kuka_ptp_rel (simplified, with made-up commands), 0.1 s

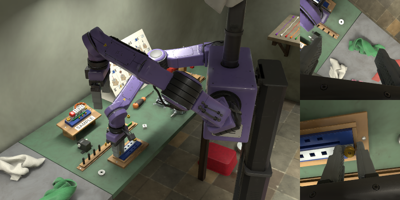R joints 85 -3 75 68 65 88 -110, 484 98 865, 0 0 -100, 40 91 1, 24. L joints 151 38 48 89 -8 -117 74, 489 236 1239, 0 0 -100, 0 100 0, 94. Torso joints 782. Base. Camera 159 1236 1916, 13 -82 -55, -99 -15 -1

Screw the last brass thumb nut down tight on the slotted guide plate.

R: PTP_REL {A1 0.11, A2 -0.07, A3 -0.19, A4 -0.06, A5 0.32, A6 -0.23, A7 -2.07}
